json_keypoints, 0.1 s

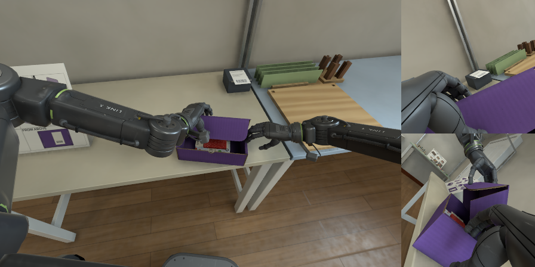R 499 -146 892, 7 51 -85, 10 85 52, 49, tips 13 9 104, 18 69 105, 3 72 105, -10 70 102, -23 72 91. L 494 19 989, 34 -44 -83, -92 2 -39, 50, tips 13 -7 104, 18 -69 105, 3 -69 105, -10 -70 102, -23 -70 92. Base. Head 5 50. Camera 126 6 1379, 63 6 -77, 10 -100 0
{"right": {"points": [490.9, -207.7, 994.6, 496.1, -175.2, 874.1, 502.8, -116.7, 910.0], "thumb": [12.6, 8.7, 104.4], "index": [17.6, 69.0, 105.1], "middle": [3.2, 71.6, 105.5], "ring": [-10.2, 70.0, 102.1], "little": [-22.9, 71.8, 91.4]}, "left": {"points": [453.6, 71.9, 1088.4, 462.3, 19.6, 975.2, 526.7, 18.5, 1002.3], "thumb": [13.4, -6.7, 104.2], "index": [17.8, -69.0, 105.1], "middle": [3.4, -69.4, 105.3], "ring": [-10.4, -70.0, 102.4], "little": [-22.9, -70.5, 91.7]}, "base": [0.0, 0.0, 0.000], "head": [0.095, 0.880]}

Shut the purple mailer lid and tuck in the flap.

{"right": {"points": [492.7, -204.3, 987.8, 497.3, -168.0, 870.3, 502.9, -121.6, 897.3], "thumb": [12.6, 8.8, 104.4], "index": [17.6, 66.1, 106.1], "middle": [3.2, 60.7, 105.5], "ring": [-10.2, 69.9, 102.1]}, "left": {"points": [423.6, 72.5, 1054.7, 452.1, 18.8, 945.6, 510.2, 18.1, 983.1], "thumb": [12.8, -7.9, 104.4], "index": [17.7, -69.2, 105.1], "middle": [3.5, -69.4, 105.3], "ring": [-10.4, -68.8, 102.4], "little": [-22.9, -70.3, 91.7]}, "base": [0.1, 0.0, 0.000]}
